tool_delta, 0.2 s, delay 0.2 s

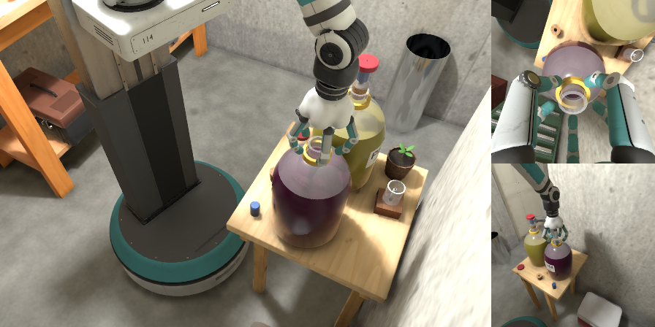R 148 652 569, -2 100 -1, 57 1 -82, 69, tips 0 -42 147, 39 -12 147, 26 34 147, -26 35 147, -40 -13 147. Base. Camera 964, -1 78 62, 100 1 0

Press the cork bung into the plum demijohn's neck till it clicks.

R501444473496497503501t500499500i501500500m499500500r501500500l500500500 B500500500
